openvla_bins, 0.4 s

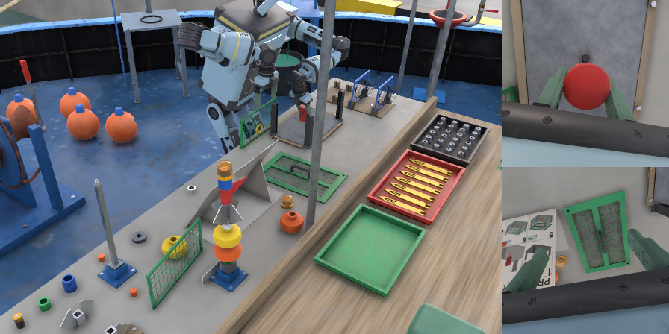R 64 -284 2055, 0 82 58, 58 -47 66, 110. L 273 -290 2470, 25 63 73, 69 42 -59, 49. Base. Camera 1300, 0 -82 -58

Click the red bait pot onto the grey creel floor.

128 128 128 128 128 128 255 140 132 143 128 128 128 91 128 128 128
